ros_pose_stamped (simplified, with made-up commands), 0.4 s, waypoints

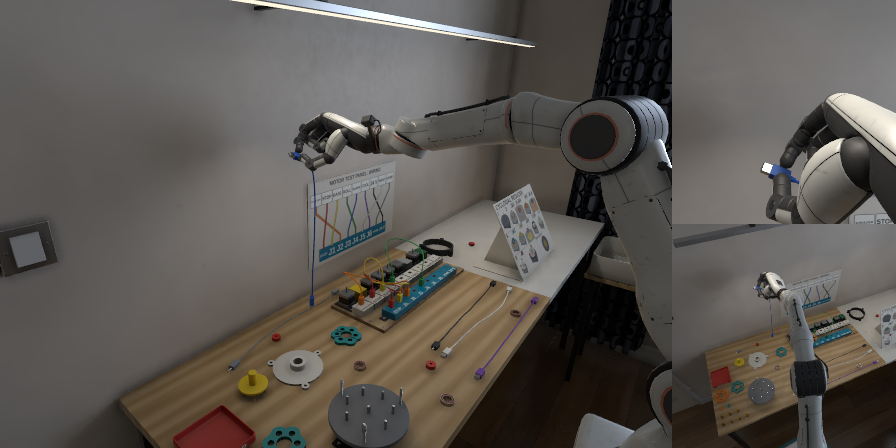R 891 -152 518, 68 43 -59, 73 -40 56, 1, tips 24 50 155, 26 81 157, 9 64 89, -15 61 79, -31 59 72. Base. Camera 205 609 717, 56 -75 -35, -80 -60 1
pose: {position: {x: 0.8913, y: -0.1516, z: 0.5182}, orientation: {x: 0.703, y: 0.548, z: 0.451, w: 0.043}}
gripper: {position: 0.0014}
thumb: {thumb_x: 0.0245, thumb_y: 0.0495, thumb_z: 0.1549}
index: {index_x: 0.0258, index_y: 0.0807, index_z: 0.1570}
middle: {middle_x: 0.0090, middle_y: 0.0638, middle_z: 0.0888}
ring: {ring_x: -0.0147, ring_y: 0.0608, ring_z: 0.0793}
little: {little_x: -0.0314, little_y: 0.0595, little_z: 0.0723}
base: {forward: 0.0000, left: 0.0000, turn_left: 0.000}

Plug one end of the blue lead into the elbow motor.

pose: {position: {x: 0.8851, y: -0.1489, z: 0.5179}, orientation: {x: 0.703, y: 0.548, z: 0.451, w: 0.043}}
gripper: {position: 0.0000}
thumb: {thumb_x: 0.0247, thumb_y: 0.0557, thumb_z: 0.1519}
index: {index_x: 0.0269, index_y: 0.0748, index_z: 0.1541}
middle: {middle_x: 0.0091, middle_y: 0.0639, middle_z: 0.0887}
ring: {ring_x: -0.0142, ring_y: 0.0607, ring_z: 0.0794}
little: {little_x: -0.0304, little_y: 0.0587, little_z: 0.0726}
base: {forward: 0.0000, left: 0.0002, turn_left: 0.000}
